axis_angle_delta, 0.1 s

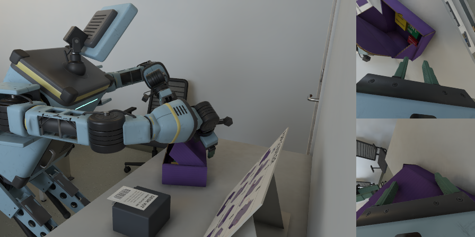R 632 27 103, -7 69 -72, 60 -55 -58, 96. L 499 147 150, 55 -43 -72, -21 77 -61, 37. Base. Camera 733 -1002 510, -18 94 -29, 98 20 4

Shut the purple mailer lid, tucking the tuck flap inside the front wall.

right position: 0.0 0.0 0.0; rotation: -0.63 -0.40 0.66 0.1
left position: -0.2 -0.4 1.1; rotation: -0.86 0.49 -0.17 16.1; gripper: 3.8
